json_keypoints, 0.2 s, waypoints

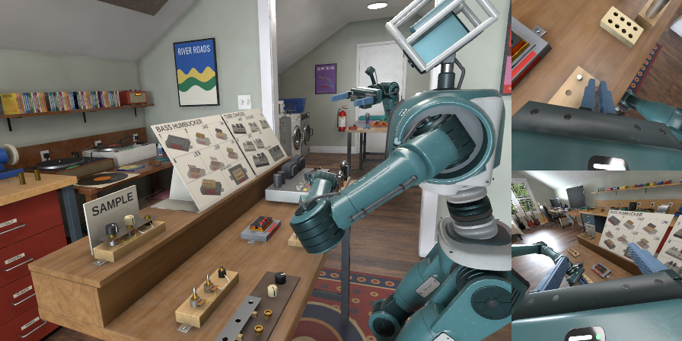R 314 -231 414, 64 75 -13, 76 -63 13, 110. L 374 -12 41, 26 -56 -79, -90 -43 1, 8. Base. Camera 127 990 458, 40 -89 -23, -92 -40 -5
{"right": {"points": [236.7, -321.2, 429.4, 264.4, -189.8, 405.4, 363.7, -271.9, 422.1]}, "left": {"points": [342.4, 54.8, 135.7, 361.2, -18.5, 41.6, 386.4, -6.4, 41.4]}, "base": [0.0, 0.0, 0.000]}

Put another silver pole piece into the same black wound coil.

{"left": {"points": [388.8, 62.1, 176.6, 411.5, -9.5, 82.5, 429.6, -0.9, 82.4]}, "base": [0.4, -0.2, -0.001]}
